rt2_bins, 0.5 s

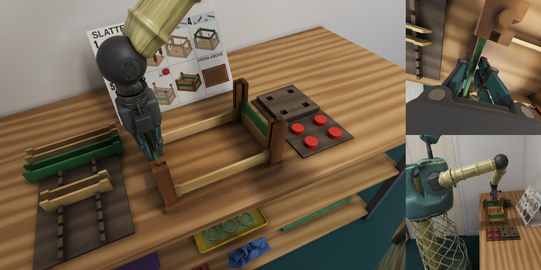R 647 41 910, 1 0 -100, -26 -97 0, 16. Base. Camera 213 162 1361, 60 -37 -71, -60 -79 -9

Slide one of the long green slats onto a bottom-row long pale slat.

0 129 130 201 128 128 126 218 128 128 128
